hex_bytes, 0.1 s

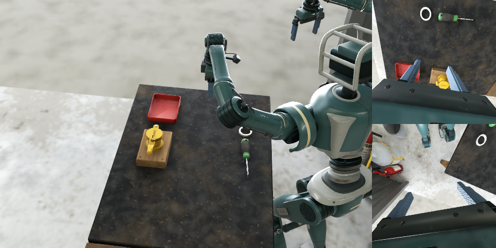R 529 988 1652, 0 100 0, -88 0 -48, 110. L 123 1056 1354, 1 100 1, -18 1 -98, 66. Base. Camera 2204, 1 68 73, 100 -2 0

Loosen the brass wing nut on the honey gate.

8008008008008008000006D888889680A812608678800800800
